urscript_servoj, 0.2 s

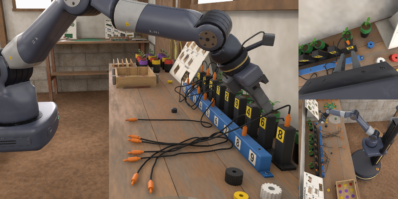R joints 31 61 37 26 51 -43, 742 -323 162, 63 2 -78, 2 -100 -1, 21. Torso joints 484. Base. Camera 391 -924 373, 12 95 -30, 99 -12 0
servoj([0.5427, 1.0625, 0.6480, 0.4531, 0.8850, -0.7499])
rq_move(207)
set_torso([0.484])
set_base([0.000, 0.000, 0.0000])

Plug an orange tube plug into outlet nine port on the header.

servoj([0.5346, 1.0400, 0.6372, 0.3173, 1.0427, -0.6729])
set_base([0.000, 0.000, 0.0002])
